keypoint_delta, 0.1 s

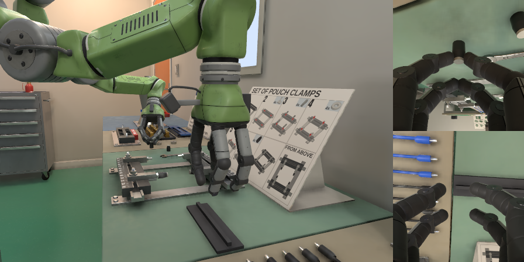R 35 148 394, 0 100 0, -41 0 91, 27, tips 19 -22 147, 18 21 147, -18 22 146, -18 -22 147. L -177 218 1009, 1 81 -58, 100 -1 0, 8, tips 18 12 146, 18 -12 146, -18 -5 146, -18 6 146. Base. Camera 273, 0 18 98, 100 -1 0

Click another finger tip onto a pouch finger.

R500500500498500504502500495i500500500m500500501r500499499 L528485458463505505480505513t500491496i500512495m500512494r500489495 B500500500
